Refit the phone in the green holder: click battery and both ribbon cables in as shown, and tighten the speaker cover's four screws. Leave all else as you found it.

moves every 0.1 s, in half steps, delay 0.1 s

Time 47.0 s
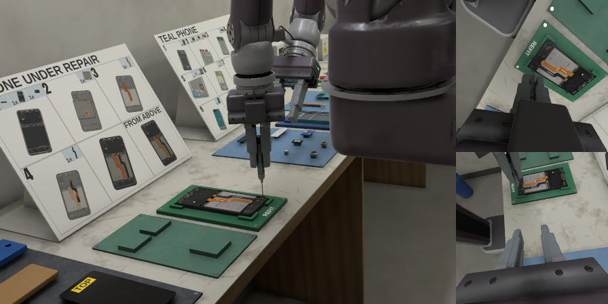C520 R520579511468575442412500548032e551471524 L506587474500600500400500508012e516467445

L502502496500550500500
L502502496500600500500
L502502496500616500500
L502502494500618500500
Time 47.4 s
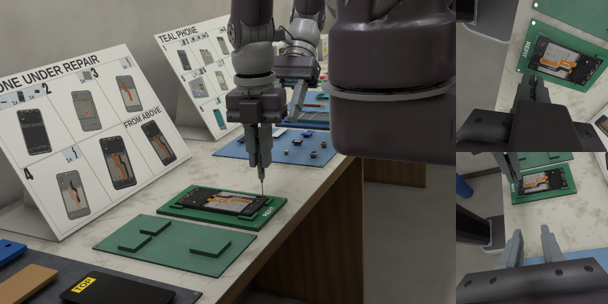C520 R520579511468574442412500548032e551471524 L506587474500600500415500553012e516467445

L502502494500620500500
L502502494500620500500
L500502496500618500500
L500502496500618500500
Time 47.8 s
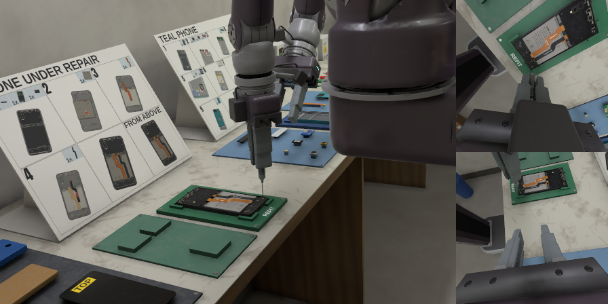C520 R520579511468575442412500548032e551471524 L506587473500600500478500598012e516466445

L500502496499620502500
L500502496499618502500
L500502496500618500500
L500502496500618500500
